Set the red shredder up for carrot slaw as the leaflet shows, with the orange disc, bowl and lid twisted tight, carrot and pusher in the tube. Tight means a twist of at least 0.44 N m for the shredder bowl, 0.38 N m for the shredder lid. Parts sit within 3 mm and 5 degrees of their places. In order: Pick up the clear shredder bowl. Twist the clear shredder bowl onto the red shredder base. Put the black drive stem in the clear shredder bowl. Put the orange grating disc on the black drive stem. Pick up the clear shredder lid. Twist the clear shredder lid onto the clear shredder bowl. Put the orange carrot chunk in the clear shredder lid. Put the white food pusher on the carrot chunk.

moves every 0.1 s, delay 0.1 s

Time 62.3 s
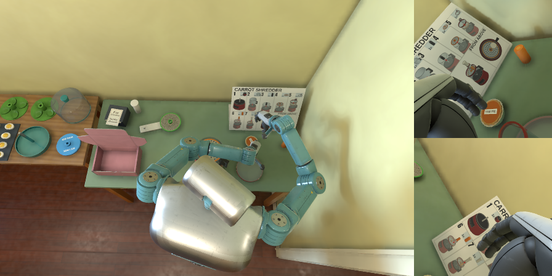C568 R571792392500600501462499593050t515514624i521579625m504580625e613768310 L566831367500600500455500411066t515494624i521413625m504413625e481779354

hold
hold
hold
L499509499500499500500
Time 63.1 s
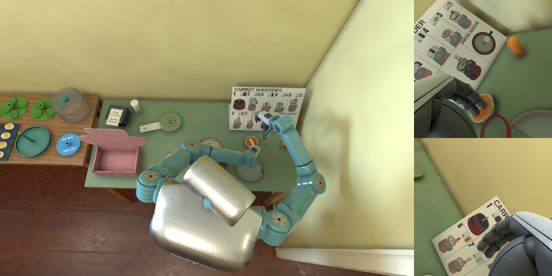C568 R571792392500600501462499593050t515514624i521579625m504580625e613768310 L566841366500600500456500410066t515494624i521413625m504413625e483782351

L500520500
L500517500
L500513500
L500508500
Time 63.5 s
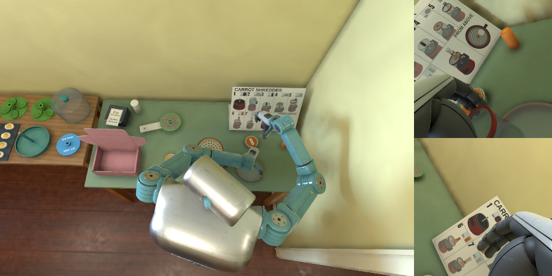C568 R571792392500600501462499593050t515514624i521579625m504580625e613768310 L566849366500600500456500410066t515494624i521413625m504413625e483785347

hold
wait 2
Lt500494500i500505500m500505500
hold
Lt500494500i500505500m500505500
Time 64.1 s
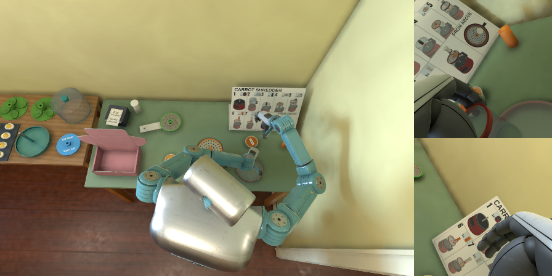C568 R571792392500600501462499593050t515514624i521579625m504580625e613768310 L566851366500600500456500410063t515492624i521414625m504414625e484786347

Lt500495500i500505500m500505500
Lt500496500i500505500m500505500
Lt500496500i500505500m500505500
Lt500501500i500505500m500505500
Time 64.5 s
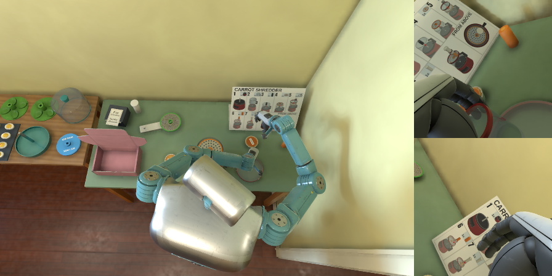C568 R571792392500600501462499593050t515514624i521579625m504580625e613768310 L566851366500600500456500410050t515486624i521421625m504421625e484786347

Li500505500m500505500
Li500505500m500505500
Li500499500m500505500
Lm500505500
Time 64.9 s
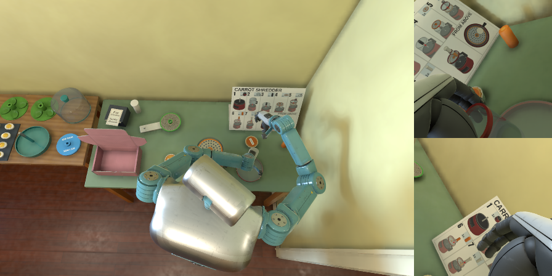C568 R571792392500600501462499593050t515514624i521579625m504580625e613768310 L566851366500600500456500410045t515487624i521426625m504427625e484786347

Lt500496500i500503500m500501500
Lt501487499i500509499m500502499
Lt501480497i500513497m500504498
R505504500500501500500 Lt501479496i500512497m500506498
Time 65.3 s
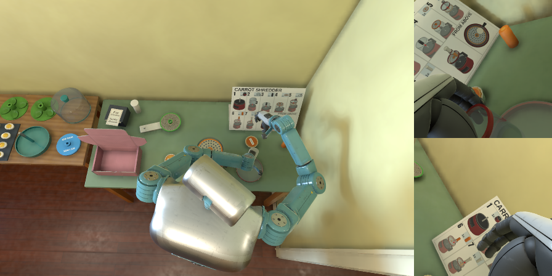C568 R571792392500600501462499593050t515514624i521579625m504580625e613768310 L566851366500600500456500410043t515486625i521428625m504428625e484786347

R514512501500504500500 Lt501479496i499514497m500508498
R524520502500508500500 L500493500
R532527502499510500500 L500482500500501500500t501483497i499512497m500507498e496493510
R538531502500511500500 L500469501500505500500t501485498i500510498m500506499e492488517
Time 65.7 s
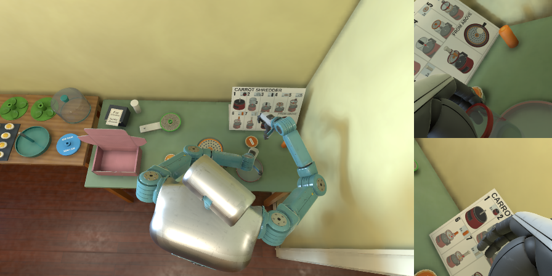C568 R576796392500600501467499595050t515514624i521579625m504580625e615770307 L566850366500600500456500410041t515484624i521428625m504429625e483786347

R541534502500512499500 L499460500500512500500e488484522
R543536502500514499500 L499453500500517500500t501483497i500511497e485481524
R543536502500514500500 L498450500499519500500t501480497i499512497m501507498e485478524
R543537502500514500500 L497449500499519500500t502478496i499513497e485476524
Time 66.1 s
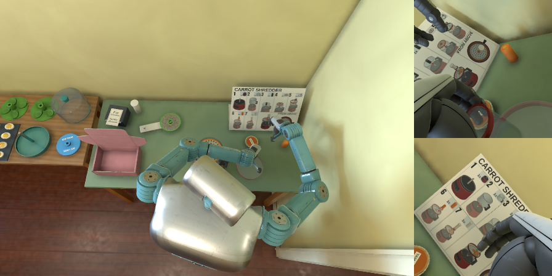C568 R593810393500600500484500599050t515514624i521579625m504580625e617774301 L566834366500600501443501418041t515485624i521429625m504429626e479779355

R543536503500513500500 L496449500500519500500e486474522
R541536502500513500500 L493450500500520501500e485473520
R537534502500512499500 L491450501499520501500e486473518
R529533501500510499500 L487451501499519500500e482474517
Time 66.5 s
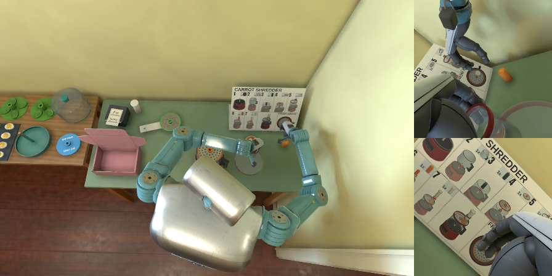C568 R611825394500600499504501600050t515514624i521579625m504580625e617777298 L564813366500600501423501437041t515485624i521429625m504429625e473769364

R522529502500509499500 L483453501499519500500e479475516
R515525501501508500500 L475458501500519500500e472478515
R508522500501506500500 L465467502500519500500e464483513
R505516500500504499500 L458474502499520501500
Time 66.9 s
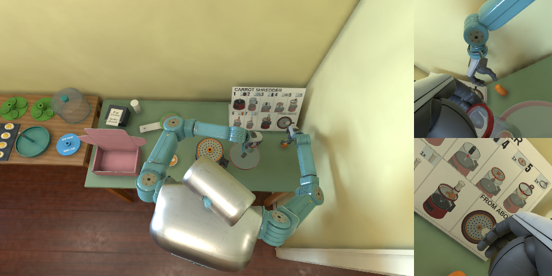C568 R621838394500600499517501599050t515514624i521579625m504580625e614780299 L557794366501600500408501460041t515485624i521429625m504429625e463759371

L454478502499520501500
L453480502499519500500
R500500500 L453481502499519500500
L454486502499519501500
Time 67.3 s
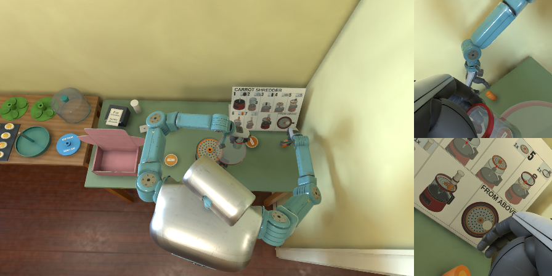C568 R622842394501600499521500598050t515514624i521579625m504580625e612781300 L539784367501600500401501488041t515485624i521429625m504429625e445755374

L455493503500518501500
L462505502499517501500
L473517502499514501500
L485524501499512501500
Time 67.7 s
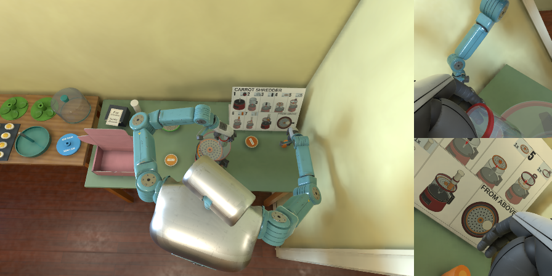C568 R622842394501600499521500598050t515514624i521579625m504580625e612781300 L521781368501600501401501514041t515485624i521429625m504429625e428754372

L493524501500510501500
L497518501500506501500
L499509500
hold
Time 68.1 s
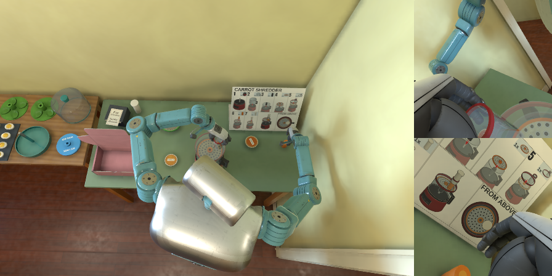C568 R622842394501600499521500598050t515514624i521579625m504580625e612781300 L516790368500600500404500528041t515485624i521429625m504429625e425759370

hold
hold
R500508500500500501500 L501504500
R501517500501500501500 L501509499
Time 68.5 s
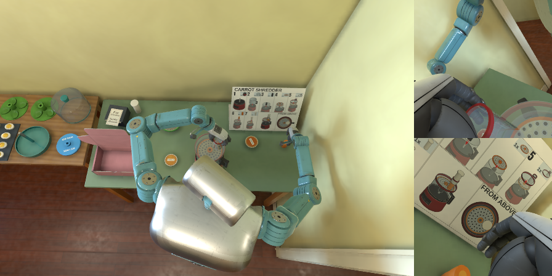C568 R622842394501600499521500598050t515514624i521579625m504580625e612781300 L516790368500600500404500528041t515485624i521429625m504429625e425759370

R501521500 L501511499
R500520500 L500511499
R499518500 L500511500
R499514499 L500511500
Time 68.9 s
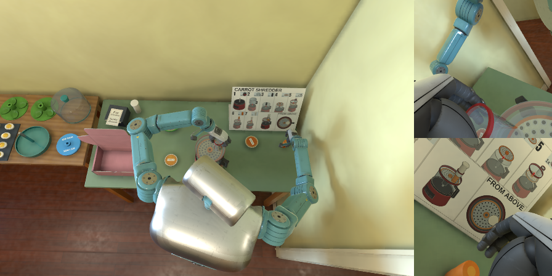C568 R622849394500600500521500598050t515514624i521579625m504580625e609783301 L517794368500600500404500528041t515485624i521429625m504429625e425761369

R500508500 L500509500
L500507500
R500500500 L500504500
hold
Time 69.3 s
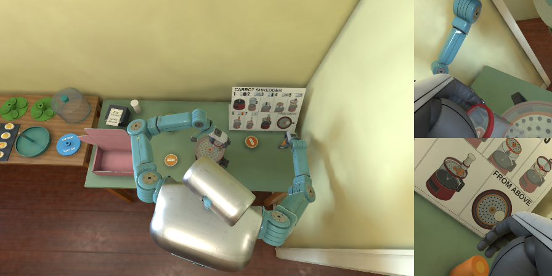C568 R622853394500600500521500598050t515514624i521579625m504580625e608784302 L517798368500600500404500528041t515485624i521429625m504430625e425763368

hold
hold
L501503497500507501500t501471494i499517496m500509497
L501503494500514501500t501469492i499518495e507498503
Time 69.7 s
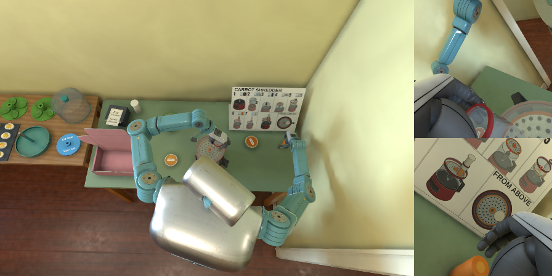C568 R622853394500600500521500598050t515514624i521579625m504580625e608784302 L517798368500600500404500529040t515485624i521429625m504430625e425763368

L501503492500518500500
L500502492500519500500t502469492m500509497
L500502492500520500500
L499503492500520501500
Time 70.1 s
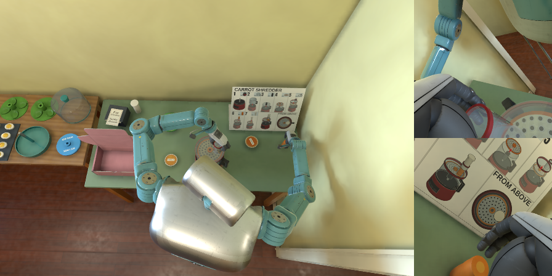C568 R622853394500600500521500598050t515514624i521579625m504580625e608784302 L516798365501600500414500552040t515485624i521429625m504430625e428762369

L499502492500519501500
L498502492500519501500
L498502492500520500500
L497503492500520500500
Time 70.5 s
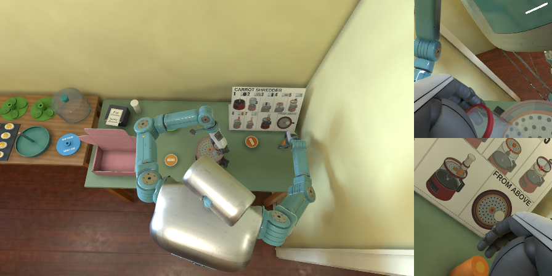C568 R622853394500600500521500598050t515514624i521579625m504580625e608784302 L516798362500600501431500573040t515485624i520429625m503430625e432762370

L497503492500519501500
L497502492499518501500
L497502493499516501500
L496502494500513501500
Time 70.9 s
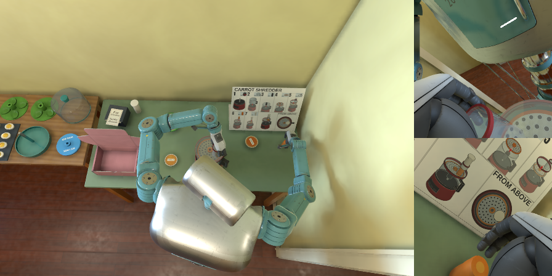C568 R622853394500600500521500598050t515514624i521579625m504580625e608784302 L515799360501600500452500588040t516485624i520430625m503431625e437763371

L497502495500512500500t499469492
L497502495500511500500
L497502495
L497502495500504501500
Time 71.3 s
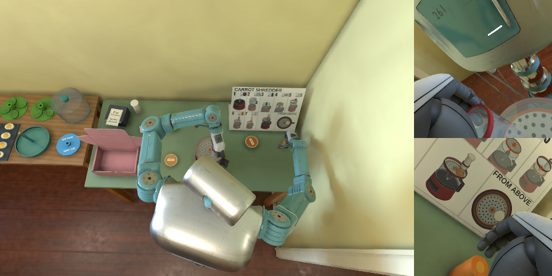C568 R622853394500600500521500598050t515514624i521579625m504580625e608784302 L514799359501600501464500593040t518485624i519430625m503432625e440762372

Lt496469492
hold
hold
L499499499500500500500
Lt495469492
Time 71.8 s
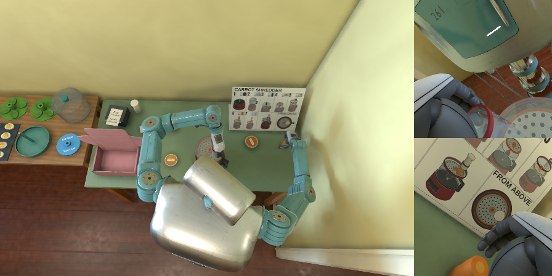C568 R622853394500600500521500598050t515514624i521579625m504580625e608784302 L514799359501600501465500594040t518485624i519430625m503432624e440762372

hold
hold
L500500500500500500500t494469492i501518495
hold
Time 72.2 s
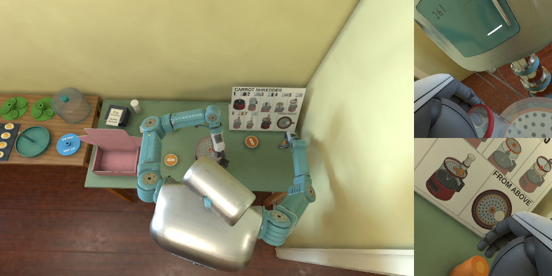C568 R622853394500600500521500598050t515514624i521579625m504580625e608784302 L514798359501600501464500593040t518485624i520429625m503432625e440762372

hold
hold
L500500500500500500500t493469492m502508497
hold
hold
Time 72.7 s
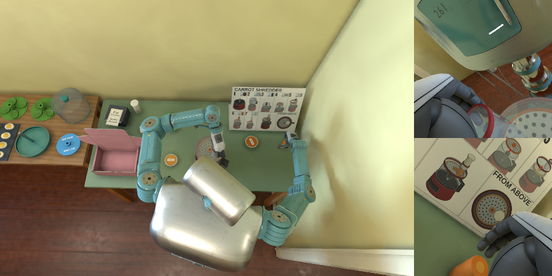C568 R622853394500600500521500598050t515514624i521579625m504580625e608784302 L514798359501600501462500592040t517485624i520429625m504431625e440762372

hold
Rt500503500i500498500m501498500 Lt497476495i500514497m500506498
Rt500505500i500495500m501495500 Lt497490499i500506499m500502499
Rt500505500i500495500m500495500 Lt500501500i500499500m500499500
Rt500504500i500495500m500495500 Li500499500
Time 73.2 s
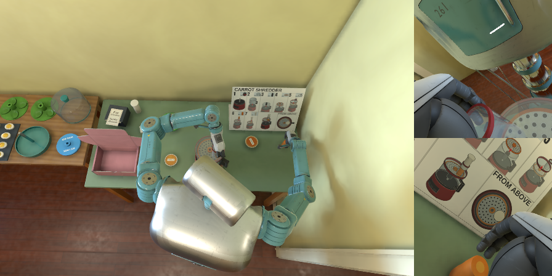C568 R622853394500600500521500598044t515517624i521576625m504576625e608784302 L514798359501600501461500592041t518486624i520429625m504430625e440762372

Rt500504500i500495500m500495500 Lt499501500i500499500m500498500
Rt500504500i500495500m500495500 Lt499502500i500498500m500498500
Rt500504500i500495500m500495500 Lt499504500i500494500m500494500
Rt500504500i500495500m500495500 Lt498508500i500488500m500487500
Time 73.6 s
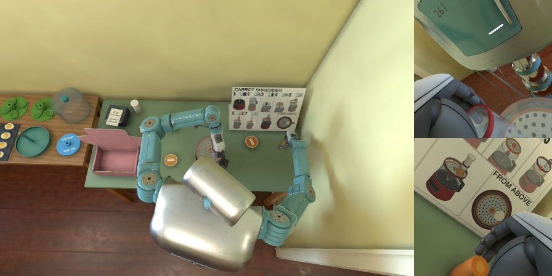C568 R622853394500600500521500598033t515522624i521570625m504570625e608784302 L514798359501600501462500593046t517488624i520426625m504428625e440762372

Rt500504500i500495500m500495500 Li500488500m500486500
Rt500504500i500495500m500495500 Lt499503500
Rt500499500i500500499m500495500 Lt499500500i501497500
Rt500504499i500498499m500500499
